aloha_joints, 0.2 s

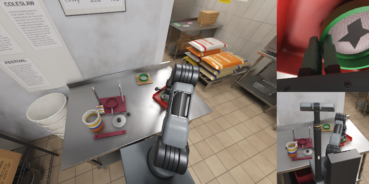R joints 33 46 99 0 34 -92, 458 -259 33, 1 0 -100, 85 -52 1, 8. Torso joints 581. Base. Head -18 48. Camera 14 142 747, 63 -21 -75, -31 -95 0
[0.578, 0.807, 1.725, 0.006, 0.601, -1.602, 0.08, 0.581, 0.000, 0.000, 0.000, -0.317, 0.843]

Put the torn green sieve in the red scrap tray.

[0.577, 0.812, 1.718, 0.002, 0.611, -1.598, 0.27, 0.581, 0.000, 0.000, 0.000, -0.316, 0.843]
